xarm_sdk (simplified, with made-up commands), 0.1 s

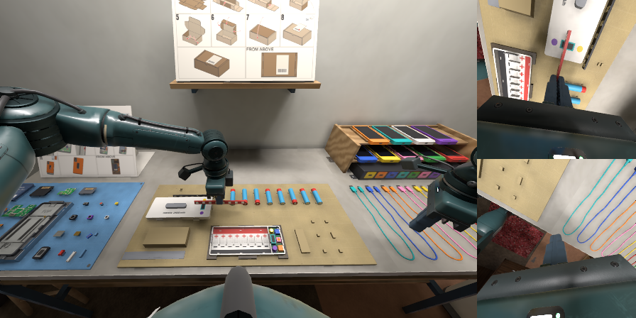R 317 -425 140, 1 0 -100, 72 -70 1, 0. L 439 60 78, 0 0 -100, 100 1 0, 3. Base. Head 0 38. Camera 116 0 495, 79 0 -61, 0 -100 0
right.set_servo_cartesian([316.7, -424.9, 139.8, 179.7, -0.1, 45.7])
right.set_gripper_position(0)
left.set_servo_cartesian([439.1, 60.2, 78.0, 179.8, 0.0, 90.5])
left.set_gripper_position(21)
base.move(0.0, 0.0, 0.0)
head.move(0.0, 37.9)

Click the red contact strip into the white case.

right.set_servo_cartesian([316.7, -425.0, 139.5, 179.7, -0.1, 45.7])
left.set_servo_cartesian([398.1, 19.3, 66.0, 180.0, 0.2, 90.5])
left.set_gripper_position(0)
head.move(0.1, 37.8)
